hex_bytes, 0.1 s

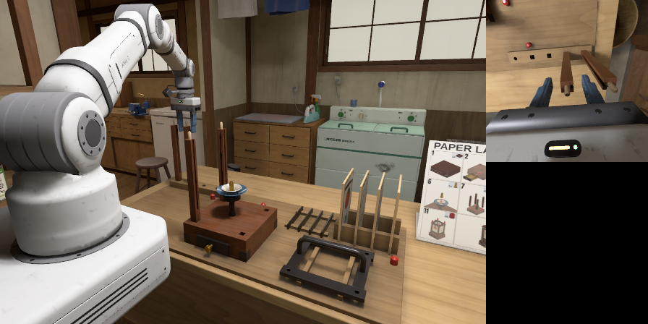R -221 219 1133, -1 100 0, -88 -1 48, 50. Base. Camera 482, 0 30 95, 100 2 0

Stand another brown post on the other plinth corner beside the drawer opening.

8037FC8718008008008AC800800800
